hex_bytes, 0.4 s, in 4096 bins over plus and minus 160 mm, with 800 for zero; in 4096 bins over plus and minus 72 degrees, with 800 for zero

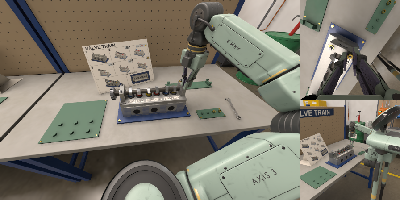R 171 281 395, 0 100 0, 55 0 -83, 12. Base. Head -7 45. Camera 459, 0 70 71, 100 0 0

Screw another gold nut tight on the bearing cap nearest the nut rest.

7F88168027FC800D98EBD800800800800800
